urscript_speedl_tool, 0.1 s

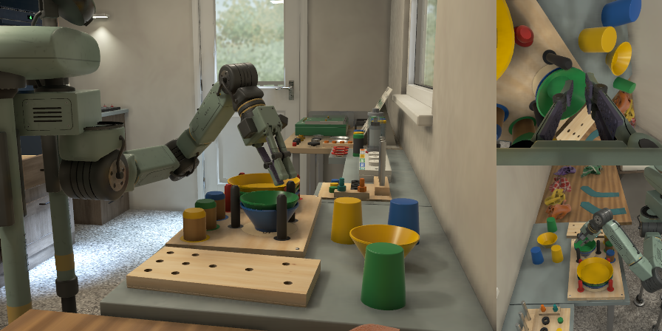R 68 217 1099, 37 83 -43, 55 -56 -62, 20. Base. Camera 351, 0 18 98, 100 1 0

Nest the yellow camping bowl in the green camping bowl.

speedl(in_tool([0.026, 0.182, 0.125, -0.01, 0.07, -0.10]), a=5)
rq_move(212)
set_base([0.000, 0.000, 0.00])
